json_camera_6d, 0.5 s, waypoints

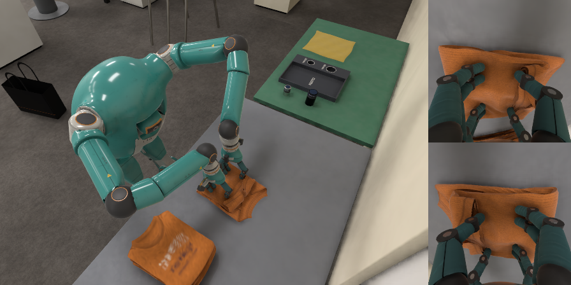R 20 191 1088, 19 66 73, -80 -32 51, 52, tips 0 -35 145, 12 34 147, -12 34 147. L 82 125 1142, 13 73 67, 81 31 -50, 51, tips 0 35 146, 12 -33 147, -12 -34 147. Base. Camera 1000, 0 -63 -78
{"right": {"position": [0.020, 0.191, 1.088], "rotation": [-0.570, 0.678, -0.463, -0.798, -0.324, 0.508], "gripper": 0.052, "thumb": [0.000, -0.035, 0.145], "index": [0.012, 0.034, 0.147], "middle": [-0.012, 0.034, 0.147]}, "left": {"position": [0.082, 0.125, 1.142], "rotation": [0.574, -0.605, 0.551, 0.808, 0.313, -0.499], "gripper": 0.051, "thumb": [0.000, 0.035, 0.146], "index": [0.012, -0.033, 0.147], "middle": [-0.012, -0.034, 0.147]}, "base": [0.000, 0.000, 0.000]}

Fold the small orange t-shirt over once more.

{"right": {"position": [0.020, 0.193, 1.089], "rotation": [-0.571, 0.677, -0.464, -0.797, -0.324, 0.509], "gripper": 0.055, "thumb": [0.000, -0.035, 0.146], "index": [0.012, 0.036, 0.148], "middle": [-0.012, 0.036, 0.147]}, "left": {"position": [0.081, 0.127, 1.145], "rotation": [0.574, -0.606, 0.551, 0.808, 0.312, -0.500], "gripper": 0.055, "thumb": [0.000, 0.035, 0.146], "index": [0.012, -0.039, 0.148], "middle": [-0.012, -0.036, 0.147]}, "base": [-0.023, 0.000, 0.001]}
